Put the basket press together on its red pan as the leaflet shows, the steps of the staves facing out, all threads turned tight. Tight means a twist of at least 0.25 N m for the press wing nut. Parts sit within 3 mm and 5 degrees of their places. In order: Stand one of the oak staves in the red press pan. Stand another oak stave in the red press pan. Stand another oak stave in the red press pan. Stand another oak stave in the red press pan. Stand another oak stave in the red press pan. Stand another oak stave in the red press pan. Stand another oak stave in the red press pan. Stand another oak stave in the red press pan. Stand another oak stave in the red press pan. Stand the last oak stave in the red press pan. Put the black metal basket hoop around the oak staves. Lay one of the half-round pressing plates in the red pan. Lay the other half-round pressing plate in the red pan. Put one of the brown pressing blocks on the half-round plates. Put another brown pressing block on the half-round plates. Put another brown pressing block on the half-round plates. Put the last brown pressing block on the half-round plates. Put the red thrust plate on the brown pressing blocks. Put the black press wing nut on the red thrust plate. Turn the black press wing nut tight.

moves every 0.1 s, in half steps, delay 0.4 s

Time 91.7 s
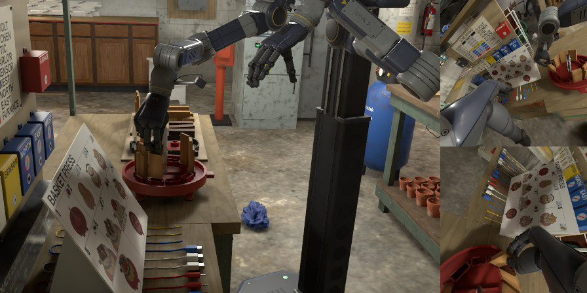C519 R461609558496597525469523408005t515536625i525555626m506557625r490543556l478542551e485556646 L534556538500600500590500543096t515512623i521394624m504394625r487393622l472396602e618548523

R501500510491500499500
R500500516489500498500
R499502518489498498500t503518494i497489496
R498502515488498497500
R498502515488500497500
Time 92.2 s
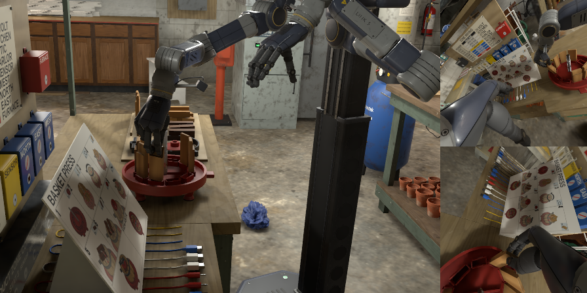C519 R462610557496597523469521407005t515536625i525555626m506557625r490543556l478542551e485558648 L534557538500600500590500543096t515512623i521394624m504394625r487393622l472396602e618548523

R500500516489500498500
R501502514489498498500
R499502513489498498500
R498502515489500498500
R498504515489500498500
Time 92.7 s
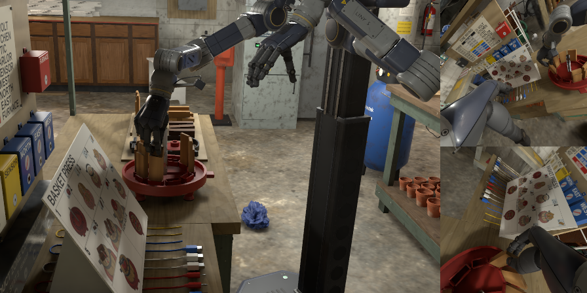C519 R461611561498599513470512405005t514536625i525555626m506557625r490543556l478542551e483563657 L534556538500600500590500543096t515512623i521394624m504394625r487393622l472396602e618548523

R501506514490500497500
R500506512492500498500
R500508512491500499500
R498504511493500500500
R500502507
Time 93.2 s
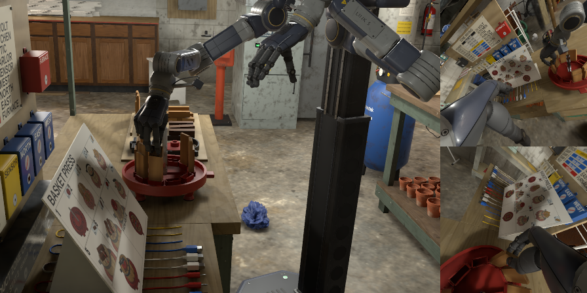C519 R460612563500600503471503404005t515536625i525555626m506557625r490543556l478542551e483569664 L534556538500600500590500543096t515512623i521394624m504394625r487393622l472396602e618548523

R502500504498500499500
hold
R501500503
Rt502511496i498493497m500496498
Rt500502500i500499500m500499500
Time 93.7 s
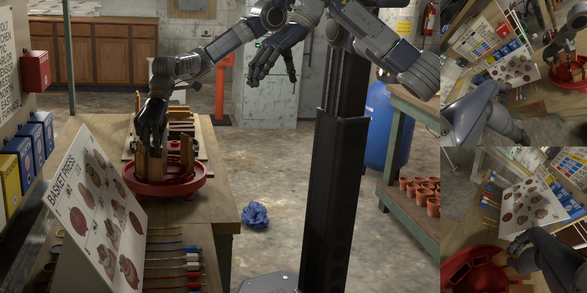C519 R460613565501600498471498404005t514536625i525555626m506557625r490543556l478542551e484571667 L534556538500600500590500543096t515512623i521394624m504394625r487393622l472396602e618548523

Rt500499500i500501500m500501500
Rt500498500i500503500m500503500
Rt500497500i500504500m500504500
Rt501495500i501509500m500506500r500499501l500499501
Rt501493499i499510499m500508500r500500503l500500503
Ri499507499m500505500r500499504l500499504
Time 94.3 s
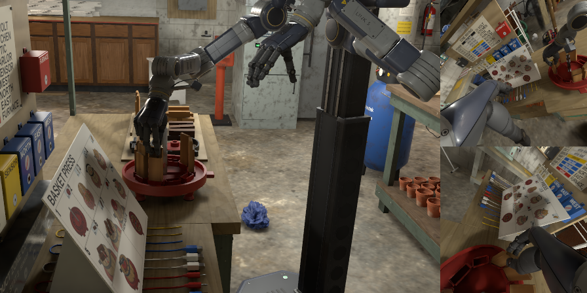C519 R460613565501600497471498404009t514534625i525556626m506558625r490543556l478542551e484572667 L534556538500600500590500543096t515512623i521394624m504394625r487393622l472396602e618548523

Rt500497499
Rm501500500r500497504l501497504
Rr500498504l501498503
Ri500499500l501499503
R502486504r500500502
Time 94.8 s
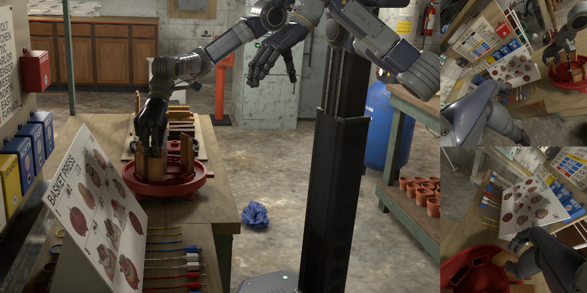C519 R460614565501600497471498404025t515527624i524567625m506567625r490542560l478541555e484572667 L534556538500600500590500543096t515512623i521394624m504394625r487393622l472396602e618548523

R500454507r500500502l500500502
R499424513500502500500t500501500l500500501e478468505
R498406527500506500500
R497404547500508500500
R491418572500512500500r500500501
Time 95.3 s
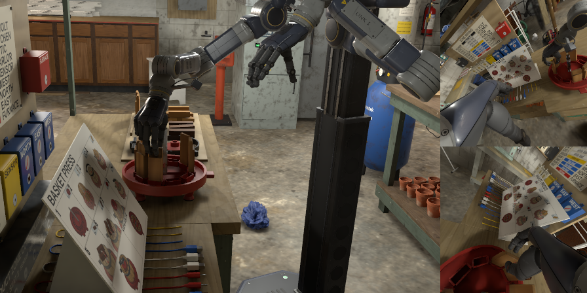C519 R460609565501600497471498404025t515527624i524566625m507566625r490540565l479539559e483570667 L534557538500600500590500543096t515512623i521394624m504394625r487393622l472396602e618548523

R489440592501516498500
R488464605501518498500e498506573
R486486611501518498500e507514581
R485504613503520499500e520526582
R485516613503520499500e531534580
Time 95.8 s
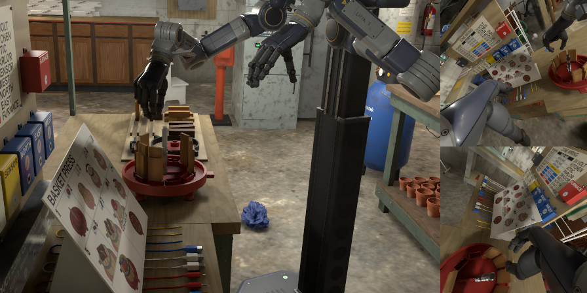C519 R458587580500600497462497408024t515528624i524566625m507566625r490540566l479539559e478565678 L534556538500600500590500543096t515512623i521394624m504394625r487393622l472396602e618548523

R488518612501520498500e539536578
R488518612501520498500e546534575
R486518611503520499500e549530570
R486518611503518499500e555530564
R486518611500518500500e559528557
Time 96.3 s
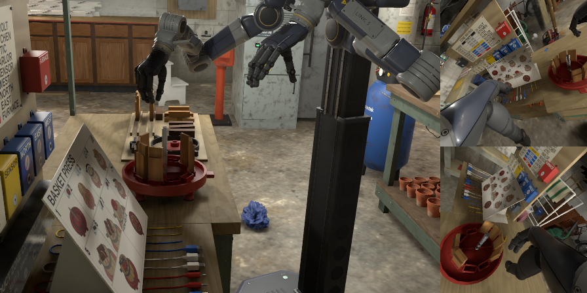C519 R453588610500600497445498416024t515528624i524566625m507566625r490540566l479539559e484573700 L534556538500600500590500543096t515512623i521394624m504394625r487393622l472396602e618548523

R486516611500520500500e562526552
R487516609503520499500e562522545
R487516609503520499500e562520537
R487518609501520498500e560518532
R487516609500518500500e559516526
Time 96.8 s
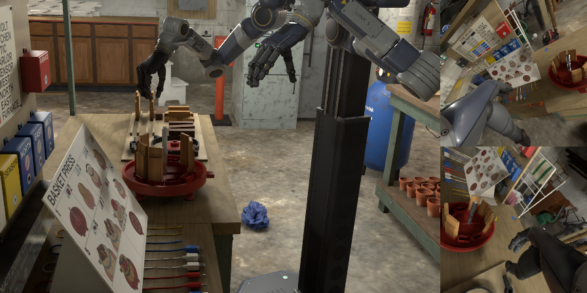C519 R448593640500600498431498428024t515528624i524566625m507566625r490540566l479539559e500582718 L534556539500600500590500543096t515512623i521394624m504394625r487393622l472396602e618548523

R486516608502518501500e555512522
R485516610503520499500e550508518
R486516611501520498500e545506515
R487516609500520500500e538504514
R486516608502520501500
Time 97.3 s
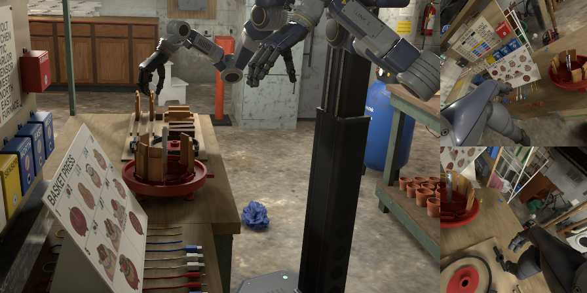C519 R444597669499600498419498442024t515528624i524566625m507566625r490540566l479539559e517587727 L534556539500600500590500543096t515512623i521394624m504394625r487393622l472396602e618548523

R486516608503520499500
R487516609501520498500
R487516609500520500500e518492516
R486516611502520501500e515488518
R486516611502518501500e508488517
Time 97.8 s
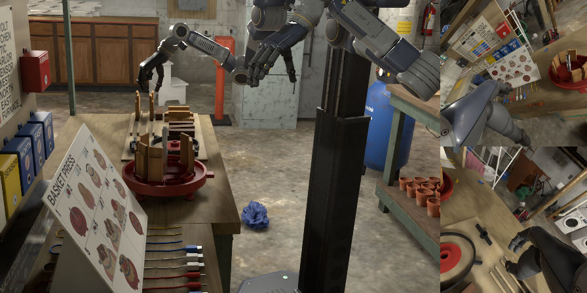C519 R439602699500600499409499458024t515528624i524566625m507566625r490540566l479539559e528588730 L534556539500600500590500543096t515512623i521394624m504394625r487393622l472396602e618548523

R487518609502518501500e502488515
R487520607502520501500e498486515
R487524607502520501500e496484514
R489528599500518500500
R492532575500514500500
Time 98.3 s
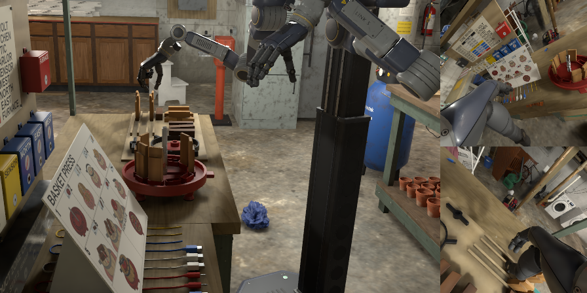C519 R435607729500600499403500475024t515528624i524566625m507566625r490540566l479539559e531585735 L534556539500600500590500543096t515512623i521394624m504394625r487393622l472396602e618548523

R494530548502510501500
R498516522
hold
hold
hold
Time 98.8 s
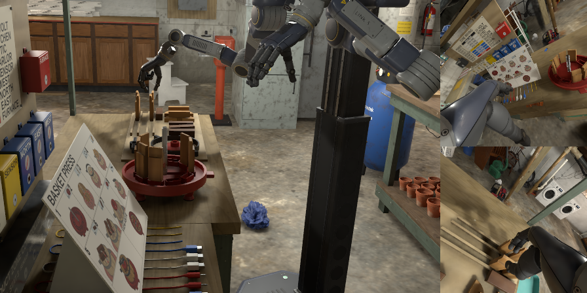C519 R431615752500600499401500490024t515528624i524566625m507566625r490540566l479539559e529582737 L533556539500600500590500543096t515512623i521394624m504394625r487393622l472396602e618548523

hold
R501514498t500501500i500498500m500498500
R499530497501498498500t500504500i500495500m500495500
R499534497
R501526498t500504500i500495500m500495500
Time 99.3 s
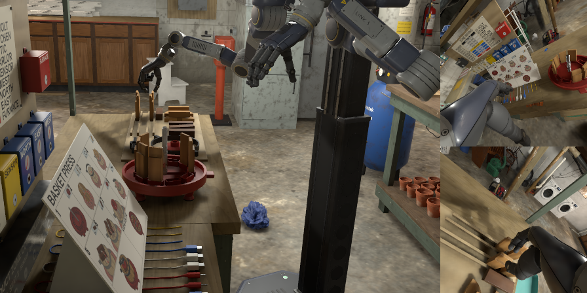C519 R431616753500600500400500490024t515528624i524566625m507566625r490540566l479539559e529582737 L534556539500600500590500543096t515512623i521394624m504394625r487393622l472396602e618548523

R501514498t500503500i500495500m500495500
Rt500503500i500495500m500495500
Rt500503500i500495500m500495500
Rt500504500i500494500m500495500
Rt500499500i500497500m500495500
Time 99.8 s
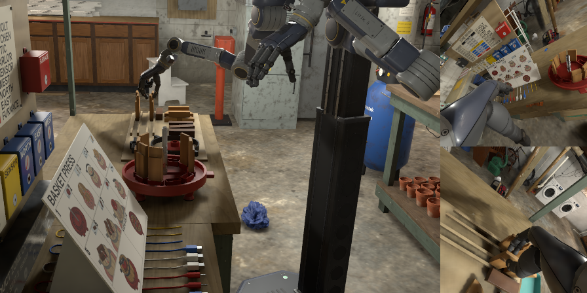C519 R430623752501600500401501490012t515532624i524559625m507560625r490540566l479539559e528584735 L533556539500600500590500543096t515512623i521394624m504394625r487393622l472396602e618548523

Rt500504499i499498499m499499499r500500499
Rt501511497i498496498m499497498r500500498l500501498
R503496499t502518494i498494497m499495497r500500497l501500497
R504474498m500494496r500500497l501500497
R504446493499498502500t502516495i499491497m500492497r500500497l501501497e501484517
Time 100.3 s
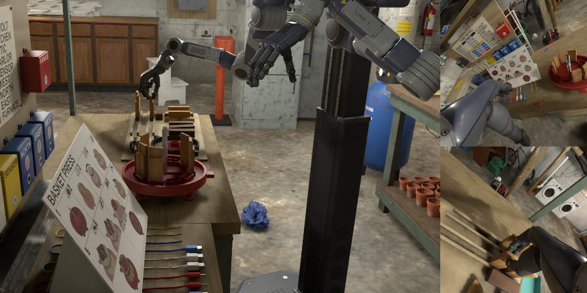C519 R431623752501600500401501490008t515532625i524555626m507554626r490540566l479539559e528584735 L534556539500600500590500543096t515512623i521394624m504394625r487393622l472396602e618548523

R507424476499494502500m500492496r500500497l500500498
R514416454499488502500i498491497r500500497l500500498
R518426431498482503500m499492496r500500497l500500498
R521444415495478504500e499518483
R525464405495476504500r500501497l500501498e498530468
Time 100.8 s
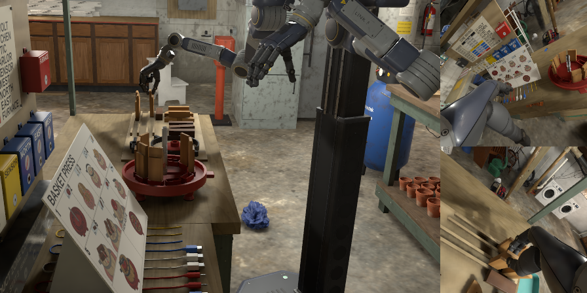C519 R431613750500600500401500488005t515535624i524555626m507555625r491540562l479540555e529582737 L533556539500600500590500543096t515512623i521394624m504394625r487393622l472396602e618548523

R525480401495476504500e497536458
R526490399495474504500e500534458
R526496399495474504500r499501499l500501499e505528465
R526498399495474504500
R526500399493474503500
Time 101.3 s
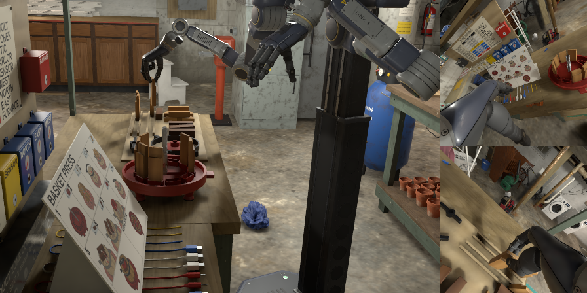C519 R437600727496600497405495468005t515535624i524555626m507555625r491540557l479540552e529587732 L533556539500600500590500543096t515512623i521394624m504394625r487393622l472396602e618548523

R526500399493474503500r500502499
R524500398493474503500
R524500398493476503500e501512479
R526500399493474503500
R527500402493474503500
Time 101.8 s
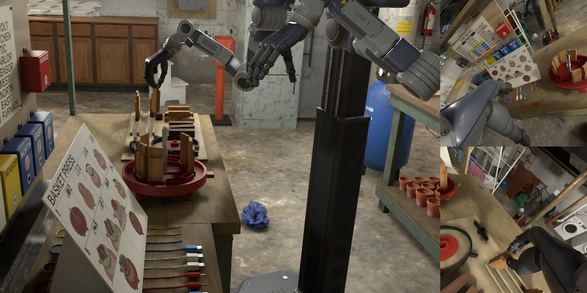C519 R444600699494599491416490447005t515535624i524555626m507555625r490542556l478541551e531594723 L534556539500600500590500543096t515512623i521394624m504394625r487393622l472396602e618548523

R525498401493474503500
R523498400495476501500
R525500401495476501500
R525500401493474503500e481500489
R525500401492474502500e474496493
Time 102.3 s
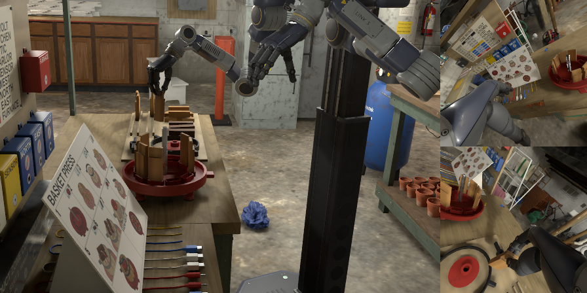C519 R451600671494599485432485429005t515535624i524555626m507555625r490543556l478541551e530597716 L534556539500600500590500543096t515512623i521394624m504394625r487393622l472396602e618548523

R525500401493474500500
R525500401493476500500
R524502402493476500500
R522506401493476500500
R522512401492474502500e456488480
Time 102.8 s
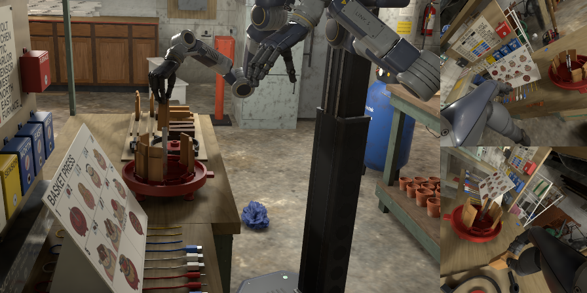C519 R458600642498598478451480415005t515535624i524555626m507555625r490543556l478541551e523597713 L534556539500600500590500543096t515512623i521394624m504394625r487393622l472396602e618548523

R524518407492476502500
R519528430493482500500
R512534453496488500500
R505522480
hold
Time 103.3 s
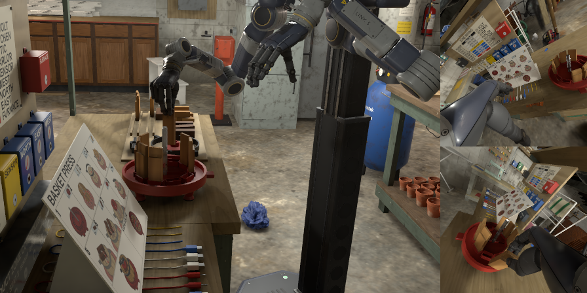C519 R464603615503596473472475407005t515535624i524555626m507555625r490543556l478541551e512594707 L534556538500600500590500543096t515512623i521394624m504394625r487393622l472396602e618548523

R502500504
hold
hold
R502502504498502499500
R505506503497504498500
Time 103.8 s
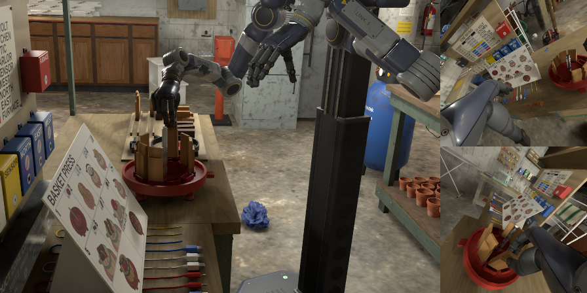C519 R466608608505596471477473406005t515535624i524555626m507555625r490543556l478541551e511595704 L534556538500600500590500543096t515512623i521394624m504394625r487393622l472396602e618548523

R505506503
R504506505
R500506507
R497504510
R496502507502500501500
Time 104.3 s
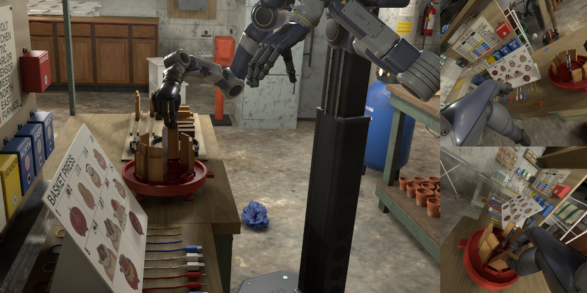C519 R467609609506595470475472407005t515535624i524555626m507555625r490543556l478541551e514596704 L534556538500600500590500543096t515512623i521394624m504394625r487393622l472396602e618548523

R498500499506500501500
R502500492511500502500
R505500489511500502500
R505500489511500502500
R506502490511500502500
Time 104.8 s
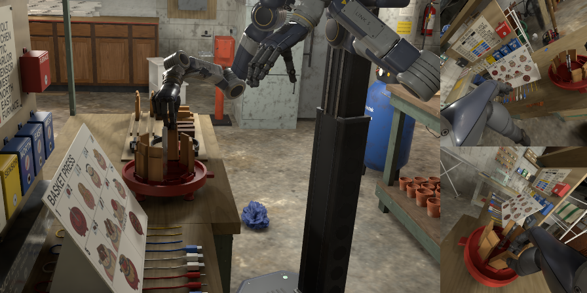C519 R466610609505596472475474407005t515535624i524555626m507555625r490543556l478541551e513596704 L534556539500600500590500543096t515512623i521394624m504394625r487393622l472396602e618548523

R505502491511498502500
R503502490511498502500
R503502490510500503500
R503502490510500503500
R503502490511500502500
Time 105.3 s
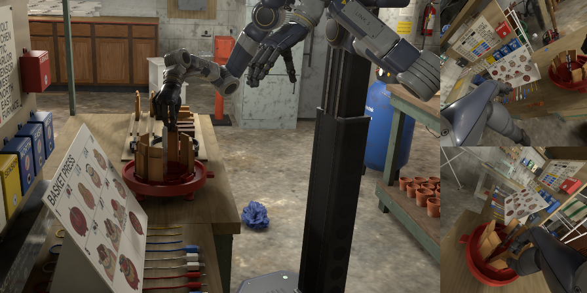C519 R467611606504598482476484404005t515535624i524555626m507555625r490543556l478541551e507593702 L534556538500600500590500543096t515512623i521394624m504394625r487393622l472396602e618548523

R503504490511500502500
R505506491508500502500
R503506495508500502500
R503506495508500502500
R502504497
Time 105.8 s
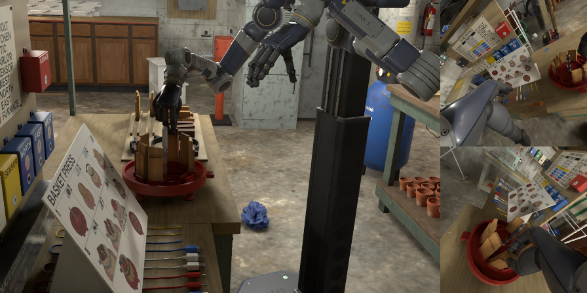C519 R467612603502600492477493403005t515535624i524555626m507555625r490543556l478541551e501590699 L534556538500600500590500543096t515512623i521394624m504394625r487393622l472396602e618548523

hold
hold
hold
hold
R502500504
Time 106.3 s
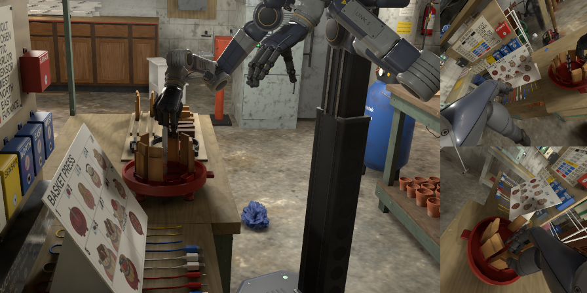C519 R468613602500600497477497403005t515535624i524555626m507555625r490543556l478541551e499589697 L534556538500600500590500543096t515512623i521394624m504394625r487393622l472396602e618548523

Re495496504
R502500504
hold
Ri499493497
hold
R501502503t501509497i499496498m499496498
Rt500501500i499500500m500499500
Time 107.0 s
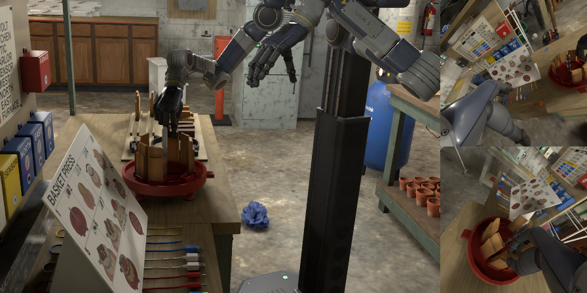C519 R468613602500600497477497403005t515535624i524555626m507555625r490543556l478541551e498588698 L534556538500600500590500543096t515512623i521394624m504394625r487393622l472396602e618548523

Rt500498500i499501500m500501500
Rt500497500i500502500m500503500
Rt500497500i500504500m500504500
Rt500494500i500509500m500508500r500499502l500499502
Ri500509500m500508500r500500504
Rt500497500r500499503l500498505
Rr500498506l500499503
Rr500498505
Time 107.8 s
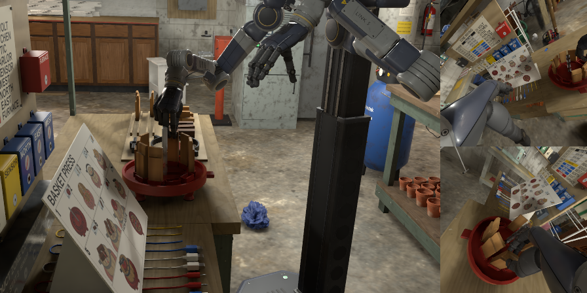C519 R468614602500600497477497403013t515531624i524558626m507559625r490543556l478541551e498588698 L534556538500600500590500543096t515512623i521394624m504394625r487393622l472396602e618548523

Rr500499505l501500502
Rr500500502
R501482503r500500502
R501452503l500500502
R497432517500504500500
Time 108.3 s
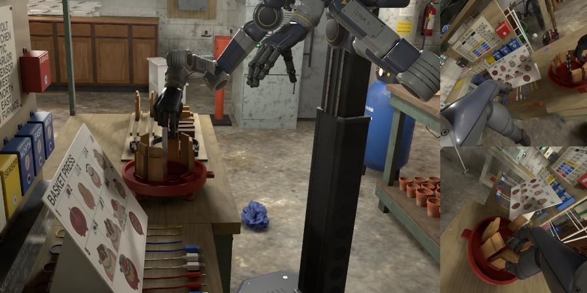C519 R468614602500600497477497403024t515527624i524566626m507566625r490540563l478540556e498588698 L534556538500600500590500543096t515512623i521394624m504394625r487393622l472396602e618548523

R487434548501510498500
R477452580501518498500l500500501
R471478597500522500500e529506553
R469498605500524500500
R468506607503526499500
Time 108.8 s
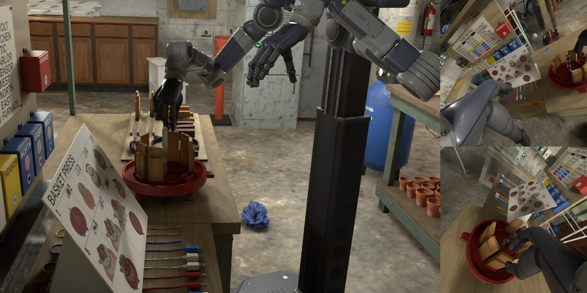C519 R467603605500600497475497403024t515527624i524566626m507566625r490540566l478539559e495585699 L534557538500600500590500543096t515512623i521394624m504394625r487393622l472396602e618548523

R468510607503526499500
R466510606501524498500
R467510604500524500500e547510531
R469510605502524501500
R469508605503526499500
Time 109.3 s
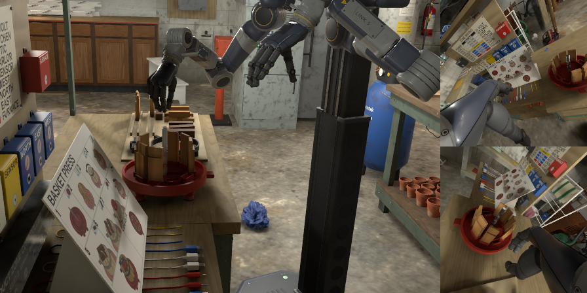C519 R458600631499600498454498411024t515527624i524566626m507566625r490540566l478539560e507590712 L534556539500600500590500543096t515512623i521394624m504394625r487393622l472396602e618548523

R468508607503526499500
R466508606500524500500
R467508604500524500500e523496521
R469508605503526499500e517492522
R468508607503526499500e512492519
